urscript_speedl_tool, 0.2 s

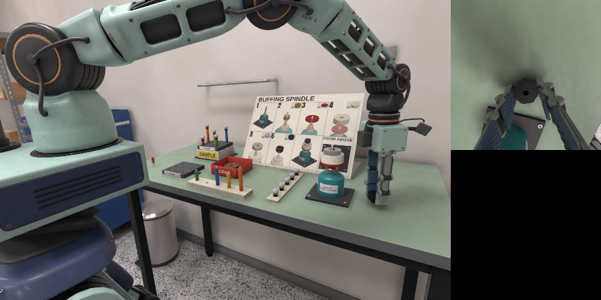R 368 297 570, 1 100 0, -6 0 -100, 35. Base. Camera 328, -2 26 96, 100 7 0

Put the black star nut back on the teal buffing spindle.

speedl(in_tool([0.002, -0.001, -0.158, 0.00, 0.00, -0.18]), a=5)
rq_move(255)
set_base([0.000, 0.000, 0.00])
